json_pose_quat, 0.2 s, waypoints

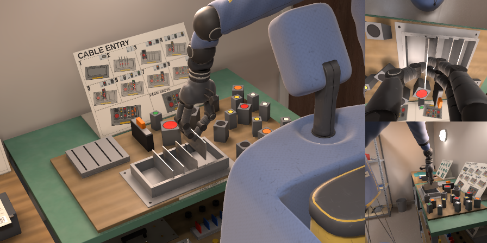R 667 -27 1011, 4 12 -99, -8 99 12, 0, tips 0 -10 176, 15 10 177, -15 10 177. Camera -682 598 1972, 78 -34 -53, -44 -90 -7
{"arm": {"position": [0.667, -0.027, 1.011], "rotation": [0.021, -0.040, 0.997, 0.059], "gripper": 0.000, "thumb": [0.000, -0.010, 0.176], "index": [0.015, 0.010, 0.177], "middle": [-0.015, 0.010, 0.177]}}

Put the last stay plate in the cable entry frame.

{"arm": {"position": [0.665, -0.027, 1.005], "rotation": [0.022, -0.041, 0.998, 0.049], "thumb": [0.000, 0.012, 0.164], "index": [0.015, -0.007, 0.170], "middle": [-0.015, -0.007, 0.168]}}
